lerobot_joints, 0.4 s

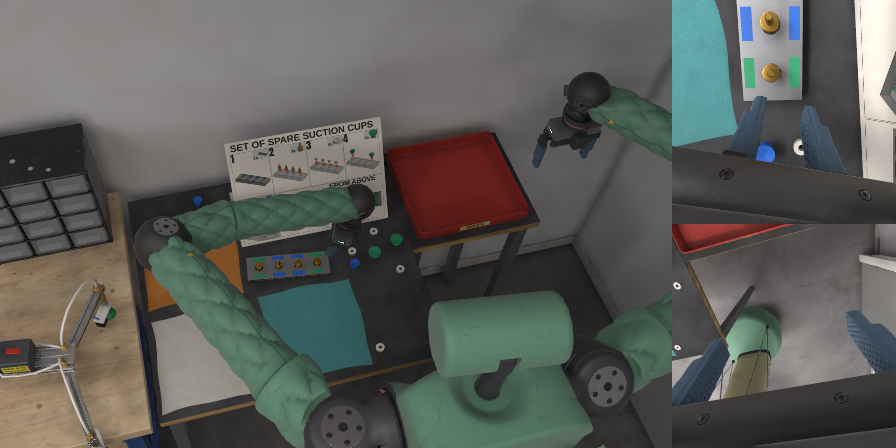R joints 132 74 -115 120 -73 98 -135, 599 -434 1268, 0 0 -100, 0 -100 0, 110. L joints 92 31 -109 110 77 -87 150, 696 82 933, 8 27 -96, 93 -37 -3, 33. Torso joints 739. Base. Camera -329 409 2602, 54 -18 -82, -26 -96 4
{"right_j1.pos": 132.2, "right_j2.pos": 74.0, "right_j3.pos": -114.8, "right_j4.pos": 120.2, "right_j5.pos": -72.7, "right_j6.pos": 98.2, "right_j7.pos": -135.0, "right_grip.pos": 100, "left_j1.pos": 91.7, "left_j2.pos": 30.9, "left_j3.pos": -108.9, "left_j4.pos": 110.4, "left_j5.pos": 77.3, "left_j6.pos": -87.2, "left_j7.pos": 149.7, "left_grip.pos": 30, "t1.pos": 739.1, "forward.pos": 0.0, "left.pos": 0.0, "turn_left.pos": 0.0}

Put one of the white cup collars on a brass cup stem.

{"right_j1.pos": 132.4, "right_j2.pos": 74.0, "right_j3.pos": -114.6, "right_j4.pos": 120.1, "right_j5.pos": -72.5, "right_j6.pos": 98.5, "right_j7.pos": -135.0, "right_grip.pos": 100, "left_j1.pos": 90.1, "left_j2.pos": 30.6, "left_j3.pos": -106.0, "left_j4.pos": 108.6, "left_j5.pos": 80.1, "left_j6.pos": -80.7, "left_j7.pos": 135.3, "left_grip.pos": 32, "t1.pos": 736.2, "forward.pos": 0.2, "left.pos": 0.2, "turn_left.pos": 0.0}
